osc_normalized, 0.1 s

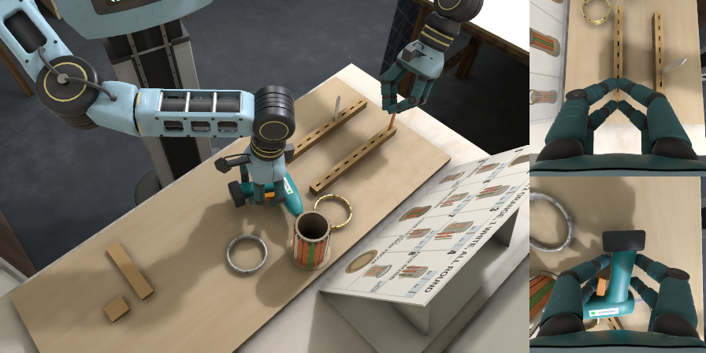R 462 65 66, -7 -12 -99, -99 10 6, 28, tips 19 -17 131, 19 28 131, -19 25 131, -19 -34 130. L 436 389 123, 15 -53 -84, -96 -26 0, 0, tips 18 6 131, 19 -7 131, -19 -7 131, -19 7 131. Base. Camera 893 -107 777, -52 23 -82, 43 90 -3

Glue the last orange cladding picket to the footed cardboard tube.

[0.000, 0.000, 0.000, 0.000, 0.000, 0.000, 0.76, 0.000, -0.006, 0.006, 0.000, 0.013, 0.006, 0.000, 0.013, 0.006, 0.000, -0.013, 0.006, 0.000, 0.000, 0.081, 0.000, 0.000, 0.000, 1.00, 0.000, 0.000, 0.000, 0.000, 0.000, 0.000, 0.000, 0.000, 0.000, 0.000, 0.000, 0.000, 0.000, 0.000, 0.000]
